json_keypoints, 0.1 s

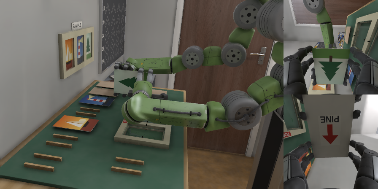R 563 -19 181, -1 100 0, 1 0 100, 99, tips 18 -58 147, 18 57 147, -18 57 147, -18 -56 147. L 459 -10 182, 4 -100 0, -1 0 -100, 97, tips 18 57 147, 18 -56 147, -18 -56 147, -18 56 146. Base. Camera 352 924 489, 12 -93 -35, -99 -15 7
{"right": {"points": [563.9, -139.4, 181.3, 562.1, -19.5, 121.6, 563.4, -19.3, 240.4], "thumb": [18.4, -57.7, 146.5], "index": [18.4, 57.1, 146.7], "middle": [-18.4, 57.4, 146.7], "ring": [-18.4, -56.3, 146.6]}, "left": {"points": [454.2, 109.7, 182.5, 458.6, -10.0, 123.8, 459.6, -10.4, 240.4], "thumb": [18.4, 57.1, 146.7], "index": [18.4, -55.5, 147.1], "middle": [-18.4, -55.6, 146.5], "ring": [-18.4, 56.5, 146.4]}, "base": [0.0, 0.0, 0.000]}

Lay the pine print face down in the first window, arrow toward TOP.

{"right": {"points": [563.9, -139.4, 181.3, 562.2, -19.5, 130.4, 563.3, -19.3, 231.8], "thumb": [18.4, -52.8, 147.5], "index": [18.4, 49.5, 147.7], "middle": [-18.4, 50.1, 147.9], "ring": [-18.4, -48.2, 147.7]}, "left": {"points": [454.2, 109.6, 182.6, 458.5, -10.1, 122.1, 459.6, -10.5, 242.0], "thumb": [18.4, 59.3, 146.6], "index": [18.4, -57.3, 147.1], "middle": [-18.4, -57.4, 146.5], "ring": [-18.4, 59.1, 146.4]}, "base": [0.1, -0.1, 0.000]}
